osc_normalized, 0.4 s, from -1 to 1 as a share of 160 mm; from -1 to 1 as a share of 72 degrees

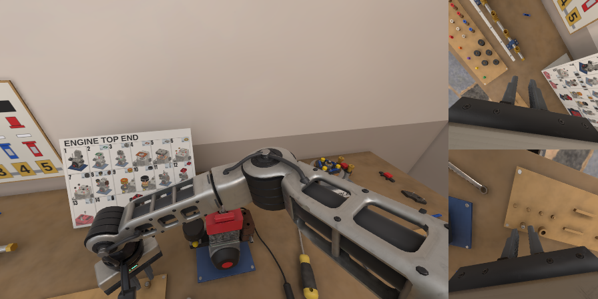R 326 153 55, 0 0 -100, -53 85 0, 20. L 415 513 316, 23 18 -96, 70 -72 3, 24. Base. Camera 128 -14 543, 82 -13 -55, -16 -99 0

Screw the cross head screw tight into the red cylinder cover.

[0.013, -0.003, -0.129, 0.006, -0.008, 0.007, 0.63, 0.000, 0.000, 0.000, 0.000, 0.000, 0.000, 0.57, 0.000, 0.000, 0.000]
